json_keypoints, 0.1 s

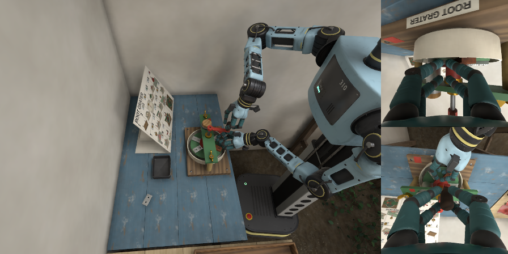R 400 -66 217, 26 6 -96, -21 98 1, 11, tips 18 -13 131, 19 14 131, -19 16 132, -19 -13 131. L 426 -74 67, 86 -20 -47, 22 98 0, 3, tips 19 9 131, 19 -10 131, -19 -10 131, -19 10 131. Base. Camera 561 535 959, 2 -61 -79, -100 -6 2
{"right": {"points": [368.8, -74.1, 332.4, 403.4, -81.6, 216.7, 396.7, -51.2, 216.9], "thumb": [18.5, -13.0, 130.9], "index": [18.6, 14.3, 131.1], "middle": [-18.6, 16.3, 132.1], "ring": [-18.6, -13.3, 131.3]}, "left": {"points": [322.8, -50.9, 123.6, 428.3, -63.3, 66.7, 423.3, -85.3, 66.7], "thumb": [18.5, 9.1, 130.9], "index": [18.6, -9.6, 131.0], "middle": [-18.6, -9.8, 131.2], "ring": [-18.6, 9.8, 130.9]}, "base": [0.0, 0.0, 0.000]}

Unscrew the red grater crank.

{"right": {"points": [407.7, -147.4, 332.3, 440.5, -155.3, 216.2, 434.2, -126.0, 216.3], "thumb": [18.5, -12.8, 130.8], "index": [18.6, 13.9, 131.0], "middle": [-18.6, 14.1, 131.4], "ring": [-18.6, -13.7, 131.2]}, "left": {"points": [323.0, -50.0, 122.5, 428.6, -61.8, 65.5, 423.3, -85.2, 65.6], "thumb": [19.5, 11.0, 132.1], "index": [18.6, -9.8, 131.2], "ring": [-18.6, 10.1, 131.2]}, "base": [0.0, -0.1, 0.000]}
